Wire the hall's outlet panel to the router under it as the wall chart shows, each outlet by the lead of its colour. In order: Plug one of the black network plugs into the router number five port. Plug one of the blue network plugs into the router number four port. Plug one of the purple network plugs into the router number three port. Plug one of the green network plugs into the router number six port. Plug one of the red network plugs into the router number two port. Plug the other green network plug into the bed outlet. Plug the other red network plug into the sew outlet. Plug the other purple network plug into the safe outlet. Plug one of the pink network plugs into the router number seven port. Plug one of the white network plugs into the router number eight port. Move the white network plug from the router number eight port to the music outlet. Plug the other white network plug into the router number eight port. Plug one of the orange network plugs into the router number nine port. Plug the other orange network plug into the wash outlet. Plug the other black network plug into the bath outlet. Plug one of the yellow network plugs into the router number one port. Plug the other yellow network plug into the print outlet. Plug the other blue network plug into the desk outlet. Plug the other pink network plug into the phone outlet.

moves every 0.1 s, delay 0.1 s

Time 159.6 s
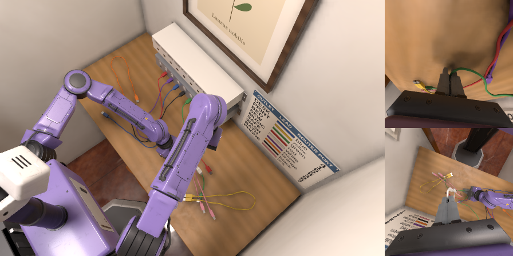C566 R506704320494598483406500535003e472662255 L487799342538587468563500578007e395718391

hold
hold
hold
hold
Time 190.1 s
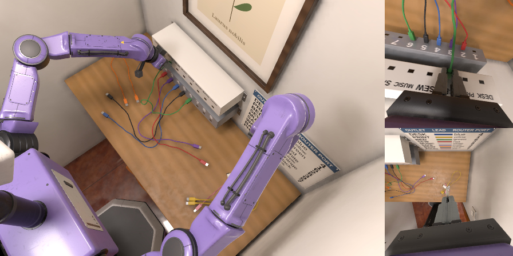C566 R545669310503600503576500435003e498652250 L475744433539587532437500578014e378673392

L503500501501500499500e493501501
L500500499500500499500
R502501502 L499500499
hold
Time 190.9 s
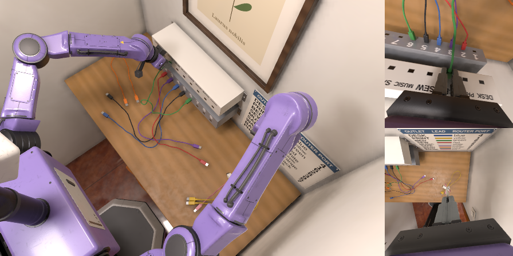C566 R547670311503600503576500435003e498652250 L475744433539586532437500578014e376673392

R500500499
hold
hold
L500500499500500500513
hold
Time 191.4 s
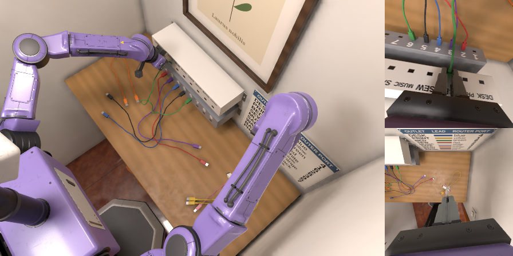C566 R547670311502600503576500435003e498652250 L475744433539586532437500577014e376673392

L499499499
hold
L499498499
L497495498
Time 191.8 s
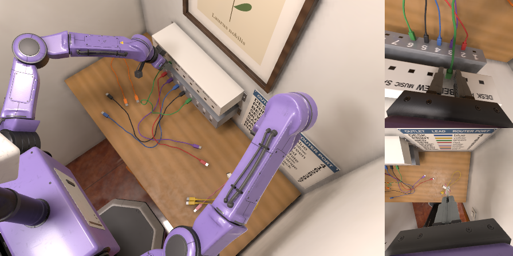C566 R547670311503600503576500435003e498652250 L475744433539586532437500577027e376673392

L494489495
L487480489
L482473483500501500500
L483471475500504500500
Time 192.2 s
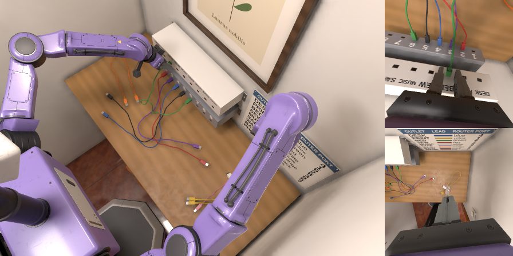C566 R547670311502600503576500435003e498652250 L473741432539586532437500577027e373672392

L489476468500507501503
L503487460500513501500e490497498
L517497455499518501500e502500500
L526505452499521501500e512502501
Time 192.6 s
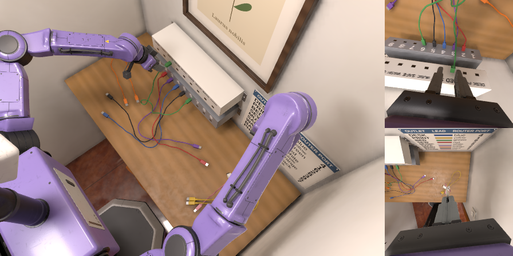C566 R546670311503600503576500435003e498652250 L468732421542586529443500582030e365669391

L530508450499522500503e518501501
L531510449500523500500e521502501
L530510448500524500500e523503501
L530510448500524499500
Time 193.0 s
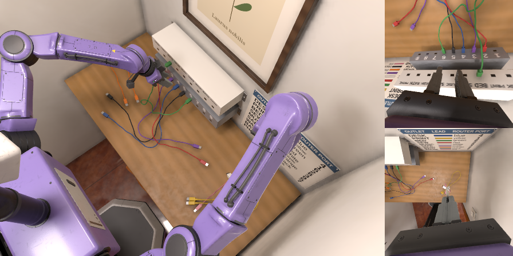C566 R547670311502600503576500435003e498652251 L478734404547587517466500594033e370669391

L530512449499524499500
L529519451499523500500
L528528453499522500500e532514500
L527537455500521500500e534520500
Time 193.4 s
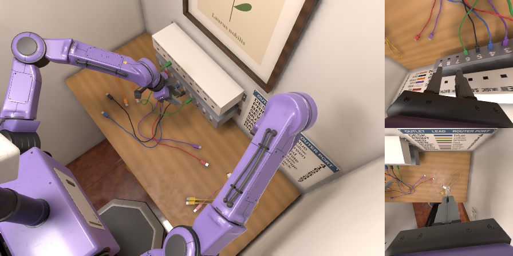C566 R547670311503600503576500435003e498652251 L488739386550587503495500600033e380670391

L525544456500520499500e535525499
L524547457500519499500e536527497
L524549458500519499500
L524549458499519499500
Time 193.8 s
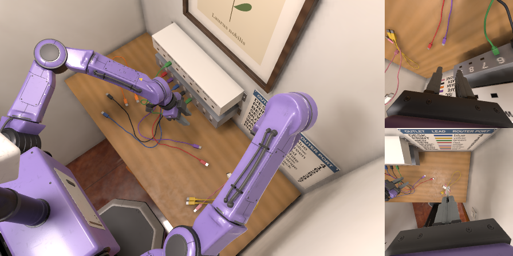C566 R547670311503600503576500435003e498652250 L497753370549587490520500598033e393678390

L524549458499519499500
L523549458500519500500
L522549459500519499500e534542483
L519548465500516499500e528542482
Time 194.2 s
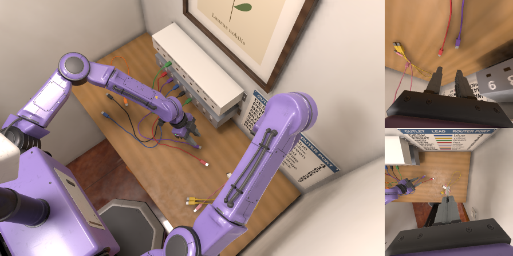C566 R547670311503600503576500435003e498652250 L506770355545587479542500591033e407690386

L515545473500512499500e521539483
L509535484500508499500
L504525493
L501513499
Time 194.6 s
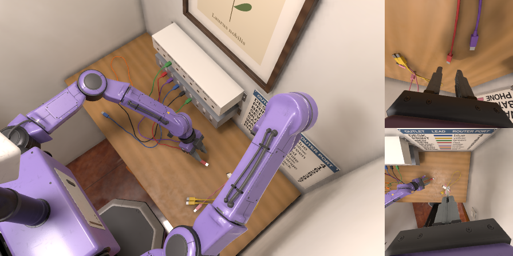C566 R547670311502600503576500435003e498652250 L511786344541587471557500582033e415703379

L500506500
hold
hold
hold
